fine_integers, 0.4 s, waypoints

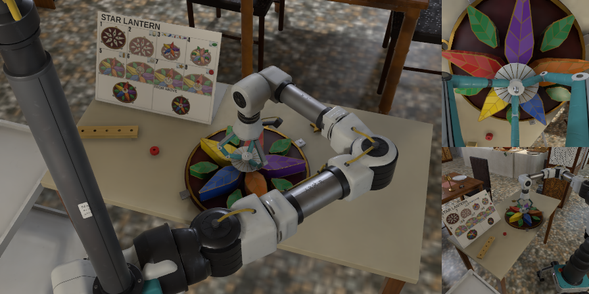R 438 -423 54, 1 3 -100, -70 71 1, 26, tips 0 -19 167, 18 11 167, -17 9 167. Base. Camera -441 -74 1304, 60 -19 -78, -34 -94 -4
43772,-42303,5390,-11777,28870,354,2637,0,-1905,16698,1763,1065,16675,-1685,900,16737,0,0,0

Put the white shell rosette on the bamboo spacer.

43778,-42298,3926,-11775,28859,349,1165,0,-1636,16543,1405,833,16525,-1396,754,16594,2,18,1
